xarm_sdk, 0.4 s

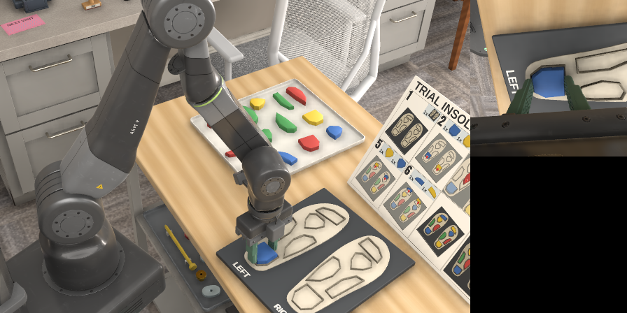R 332 -249 37, 0 0 -100, 98 -19 0, 45. Base. Camera -363 -772 1102, 56 48 -68, 66 -75 1
arm.set_servo_cartesian([332.2, -249.1, 36.6, -179.9, 0.1, 79.2])
arm.set_gripper_position(348)
base.move(0.0, 0.0, 0.0)

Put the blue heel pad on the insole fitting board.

arm.set_servo_cartesian([332.1, -249.1, 36.1, -179.9, 0.2, 79.2])
arm.set_gripper_position(440)
base.move(0.3, 0.1, 0.0)
